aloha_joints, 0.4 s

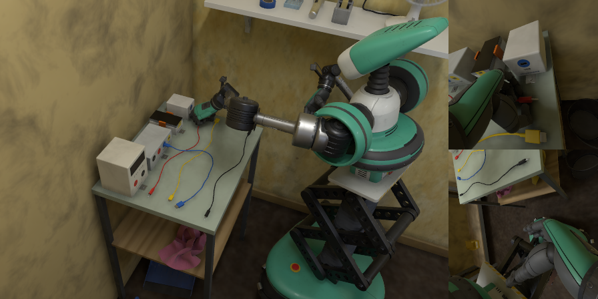R joints 12 20 -7 137 -99 112 -103, 258 -43 924, -72 64 -24, 55 32 -77, 96, tips 15 -12 123, 21 106 124, 4 106 125, -13 107 122, -28 104 102. L joints 103 31 -117 79 -123 65 -65, 661 192 795, 13 -14 -98, -67 -74 2, 11, tips 17 -29 106, 18 -66 107, 6 -43 74, -10 -40 66, -21 -39 60. Torso joints 201. Base. Camera -314 1150 1901, 48 -55 -68, -71 -70 6
[1.805, 0.536, -2.039, 1.380, -2.149, 1.131, -1.126, 0.12, 0.017, -0.029, 0.106, 0.018, -0.066, 0.107, 0.006, -0.043, 0.074, -0.010, -0.040, 0.066, -0.021, -0.039, 0.060, 0.212, 0.347, -0.130, 2.391, -1.724, 1.958, -1.797, 1.00, 0.015, -0.012, 0.123, 0.021, 0.106, 0.124, 0.004, 0.106, 0.125, -0.013, 0.107, 0.122, -0.028, 0.104, 0.102, 0.201, 0.000, 0.000, 0.000]

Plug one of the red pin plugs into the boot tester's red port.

[1.814, 0.527, -2.061, 1.375, -2.136, 1.119, -1.120, 0.08, 0.017, -0.032, 0.107, 0.017, -0.063, 0.108, 0.006, -0.043, 0.074, -0.010, -0.040, 0.066, -0.021, -0.039, 0.060, 0.212, 0.347, -0.131, 2.389, -1.724, 1.958, -1.798, 1.00, 0.015, -0.012, 0.123, 0.021, 0.106, 0.124, 0.004, 0.106, 0.125, -0.013, 0.107, 0.122, -0.028, 0.104, 0.102, 0.201, 0.000, 0.000, 0.000]
